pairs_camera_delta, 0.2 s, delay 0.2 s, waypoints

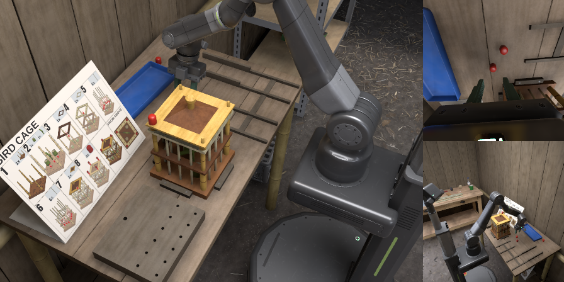R -85 -148 1506, -10 79 60, 89 34 -30, 42. Base. Camera 1081, 0 -67 -75

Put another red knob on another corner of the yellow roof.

position x=+0 y=+12 z=+13 rotation rx=+0.2 ry=-0.1 rz=+0.1 | base forward=+0 left=+0 turn_left=+0.0
